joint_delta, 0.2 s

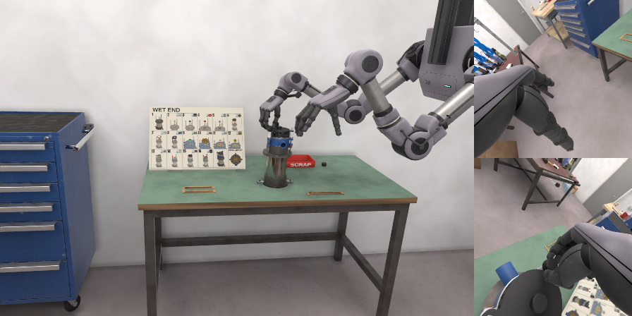R joints 36 14 84 32 -88 -27, 632 -315 288, 0 0 -100, 86 51 0, 19, tips 14 30 124, 22 64 126, 5 64 125, -11 40 61, -27 37 55. L joints 39 3 105 3 -108 1, 589 285 412, 0 0 -100, -100 0 0, 96, tips 15 12 123, 26 -105 124, 5 -106 125, -16 -106 122, -40 -102 103. Torso joints 518. Base. Camera 901 1314 653, -7 -95 -30, -100 6 4

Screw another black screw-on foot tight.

R467436543283535736485t501509498i499493498m500496499r500501498l500500499 L500499500499501500500t500500500i500500500 B500500500
